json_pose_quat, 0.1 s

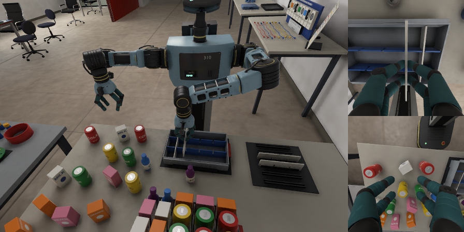R 331 -399 230, 0 0 -100, 0 100 0, 45, tips 19 -30 131, 19 31 131, -19 31 131, -19 -31 131. L 389 -64 103, -4 4 -100, -9 -100 -4, 0, tips 18 7 130, 19 -6 131, -19 -6 131, -19 8 131. Base. Camera 937 -33 703, -75 -11 -66, -9 99 -6
{"right": {"position": [0.331, -0.399, 0.230], "rotation": [0.001, 0.000, -1.000, 0.000], "gripper": 0.045, "thumb": [0.019, -0.030, 0.131], "index": [0.019, 0.031, 0.131], "middle": [-0.019, 0.031, 0.131], "ring": [-0.019, -0.031, 0.131]}, "left": {"position": [0.389, -0.064, 0.103], "rotation": [0.018, -0.999, 0.046, 0.019], "gripper": 0.000, "thumb": [0.018, 0.007, 0.130], "index": [0.019, -0.006, 0.131], "middle": [-0.019, -0.006, 0.131], "ring": [-0.019, 0.008, 0.131]}, "base": [0.000, 0.000, 0.000]}

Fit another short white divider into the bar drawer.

{"left": {"position": [0.388, -0.062, 0.098], "rotation": [0.000, -0.998, 0.051, 0.025], "thumb": [0.018, -0.012, 0.120], "index": [0.019, 0.025, 0.109], "middle": [-0.019, 0.025, 0.108], "ring": [-0.019, -0.023, 0.109]}}
